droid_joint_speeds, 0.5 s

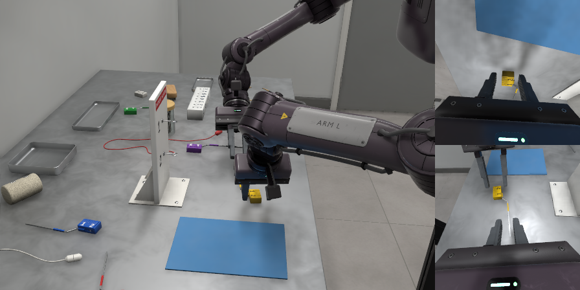R joints 49 39 -77 76 -51 22 -161, 462 -58 53, -11 76 -64, 99 14 -1, 21. L joints 28 40 -53 96 -62 -24 -146, 414 83 29, 5 -42 -91, 99 14 0, 42. Torso joints 871. Base. Camera 435 913 563, 7 -89 -45, -100 -9 2

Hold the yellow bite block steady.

[0.00, 0.00, 0.00, 0.00, 0.00, 0.00, 0.00, 0.81, 0.00, -0.05, -0.03, -0.07, 0.05, -0.01, -0.05, 1.00, 0.000, 0.000, 0.000, 0.000]
